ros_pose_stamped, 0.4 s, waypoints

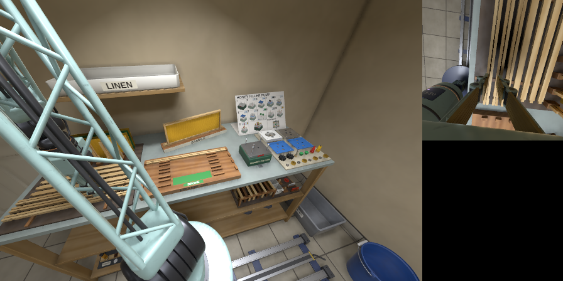R 340 -366 81, -2 -1 -100, -2 -100 1, 25. Base. Head -106 37. Camera -43 126 629, -22 -77 -60, -96 27 0
pose: {position: {x: 0.3404, y: -0.3658, z: 0.0810}, orientation: {x: 1.000, y: -0.009, z: -0.012, w: 0.006}}
gripper: {position: 0.0254}
base: {forward: 0.0000, left: 0.0000, turn_left: 0.000}
head: {pan: -1.846, tilt: 0.647}

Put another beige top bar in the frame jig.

pose: {position: {x: 0.3888, y: -0.3550, z: 0.0721}, orientation: {x: 1.000, y: -0.008, z: 0.001, w: 0.000}}
